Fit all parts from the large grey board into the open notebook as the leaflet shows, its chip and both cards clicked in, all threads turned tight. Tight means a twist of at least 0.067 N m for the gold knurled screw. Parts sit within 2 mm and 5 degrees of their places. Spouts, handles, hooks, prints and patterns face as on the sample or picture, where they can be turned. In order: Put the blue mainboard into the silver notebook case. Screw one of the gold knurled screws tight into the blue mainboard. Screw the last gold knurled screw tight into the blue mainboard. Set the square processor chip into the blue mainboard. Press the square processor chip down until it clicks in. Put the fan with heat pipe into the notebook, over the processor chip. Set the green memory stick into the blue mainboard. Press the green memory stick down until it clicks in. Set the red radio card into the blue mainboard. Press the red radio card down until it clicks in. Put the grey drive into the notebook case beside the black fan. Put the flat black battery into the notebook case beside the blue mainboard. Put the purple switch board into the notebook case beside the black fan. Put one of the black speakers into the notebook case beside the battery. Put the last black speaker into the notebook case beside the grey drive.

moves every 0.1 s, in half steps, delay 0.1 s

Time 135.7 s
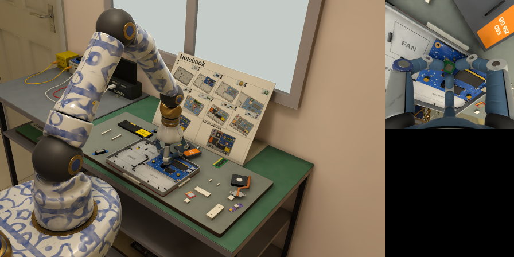C530 R491694533498600506579505438025t500480632i518510632m482510632e459570488

hold
Rt500499500
Rm498501501
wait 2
R500494500
R500490500m498501502
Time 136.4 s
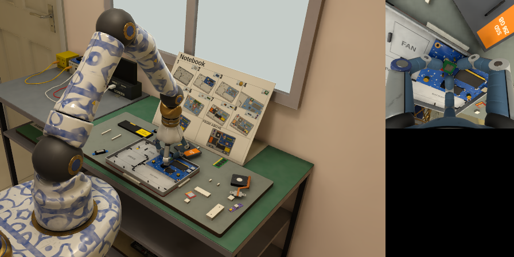C530 R491694533498600506579505438029t500478632i520511633m480511632e459570488

R500492500t500499500i501500500m500500501
Rm501500500
hold
hold
Rt500500501
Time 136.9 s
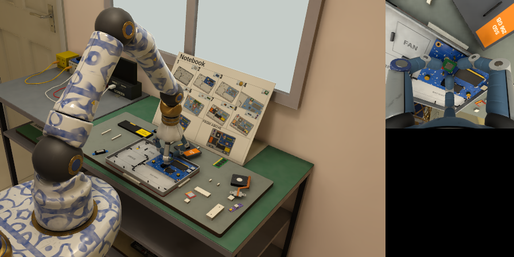C530 R491693533498600506579505438031t500477632i521511633m479512633e458569488

Rt500502501i497499500m503499500
R500500500498500500500t500505500i495498500m504498500
R498500500496500501500m504497500
R498498500496502499500t500504500i495498500m504497500
R498498500496502499500t500503500i496497500m504497500
R498498502496500501500t500503500i496497500m505498500
